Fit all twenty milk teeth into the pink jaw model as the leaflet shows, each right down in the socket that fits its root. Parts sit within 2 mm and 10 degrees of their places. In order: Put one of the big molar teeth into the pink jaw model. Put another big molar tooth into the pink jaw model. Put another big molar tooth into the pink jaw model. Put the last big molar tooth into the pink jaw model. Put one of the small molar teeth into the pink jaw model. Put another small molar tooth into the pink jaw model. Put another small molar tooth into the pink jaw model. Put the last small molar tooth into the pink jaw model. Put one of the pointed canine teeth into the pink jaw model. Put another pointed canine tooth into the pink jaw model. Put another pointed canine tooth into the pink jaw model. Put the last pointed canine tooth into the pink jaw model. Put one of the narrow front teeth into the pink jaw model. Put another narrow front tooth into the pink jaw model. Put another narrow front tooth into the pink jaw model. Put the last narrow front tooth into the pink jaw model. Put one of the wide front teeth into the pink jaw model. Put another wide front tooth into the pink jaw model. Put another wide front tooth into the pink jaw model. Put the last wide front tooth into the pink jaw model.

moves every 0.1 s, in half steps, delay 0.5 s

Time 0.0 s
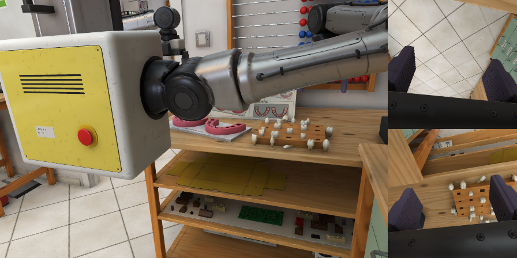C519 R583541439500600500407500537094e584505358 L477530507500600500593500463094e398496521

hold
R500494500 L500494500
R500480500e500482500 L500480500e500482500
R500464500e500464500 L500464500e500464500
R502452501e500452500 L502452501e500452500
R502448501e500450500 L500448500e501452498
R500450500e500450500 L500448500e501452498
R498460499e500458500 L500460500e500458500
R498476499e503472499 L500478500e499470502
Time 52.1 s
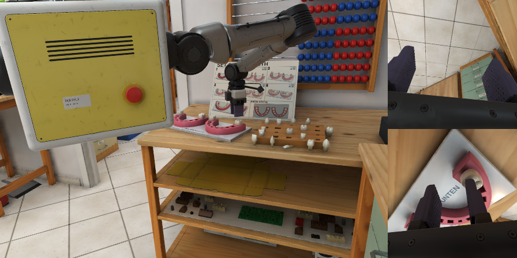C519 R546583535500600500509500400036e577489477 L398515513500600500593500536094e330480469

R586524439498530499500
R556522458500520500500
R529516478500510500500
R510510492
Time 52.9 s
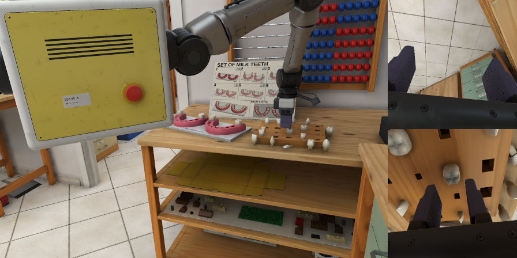C519 R584589507500600501462500407036e577473464 L398515512500600500593500536094e330480469

R500518500
R500522500498502499500
R503520499
R502514501
R500508500
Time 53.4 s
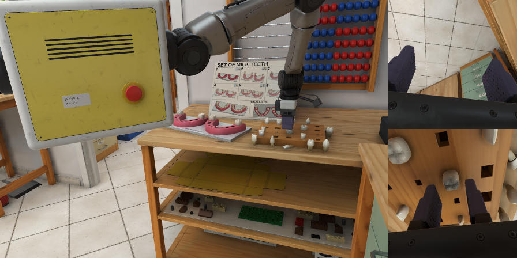C519 R584590507500600500463500407036e577474464 L398515512500600500593500536094e330480469

R500504500
hold
hold
R500500500500500500478
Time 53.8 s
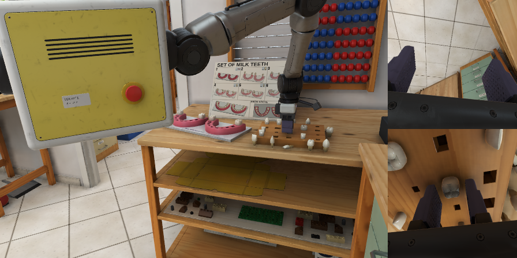C519 R584594507500600500462500408036e578478466 L398515512500600500593500536094e330480469

hold
hold
hold
hold
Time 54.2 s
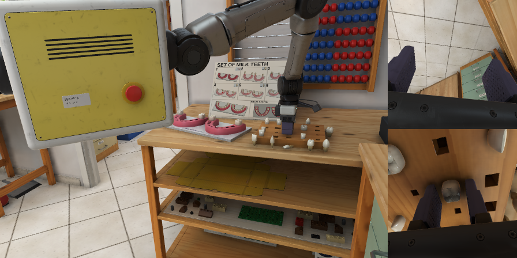C519 R584595507500600500462500408036e578478466 L398515512500600500593500536094e330480469

hold
hold
R500500500500500500492
hold
hold
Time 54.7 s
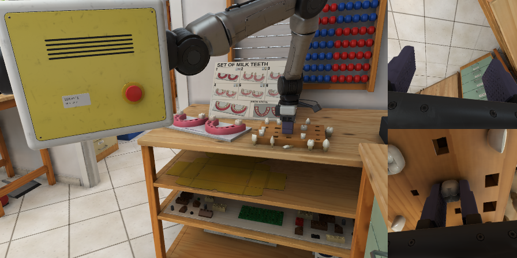C519 R584595507500600500462500408021e578478466 L398515512500600500593500536094e330480469

R500478500
R500452500
R497422501500498500500e484442470
R491406503500494500500e478432464
R468414512500484500500
R441438521499472502500
R411468533499458502500
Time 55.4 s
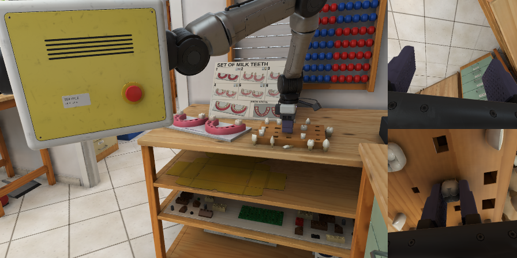C519 R584590507500600500462500408021e577475464 L398515512500600500593500536094e330480469

R393490539500448500500
R383500543500444500500e492510545
R380504543499444502500e496522550
R380514543499444502500
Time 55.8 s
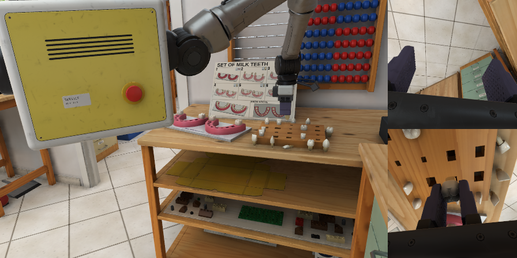C519 R578573509501600500472500404021e573463459 L398515512500600500593500536094e330480469

R384528541502446501500
R403542534502454501500
R425552527502464501500
R456544516500478500500
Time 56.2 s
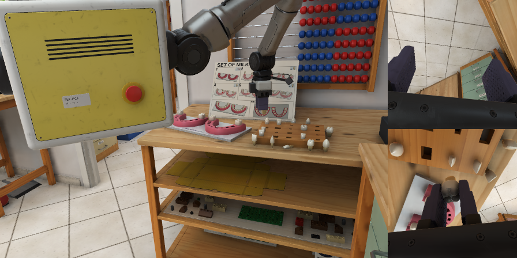C519 R555572518501600499511499401021e571464467 L398515512500600500593500536094e330480469

R480530508500490500500
R495514504
hold
hold
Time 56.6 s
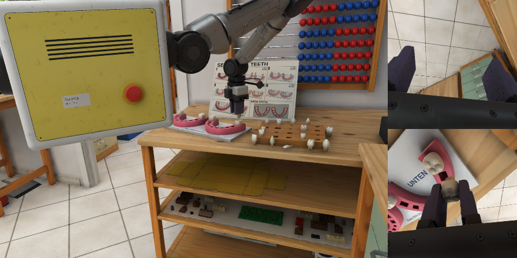C519 R534580526501600500543499410021e574481478 L398515512500600500593500536094e330480469

R503510499
R504520498502502501500
R504528498
R501526498
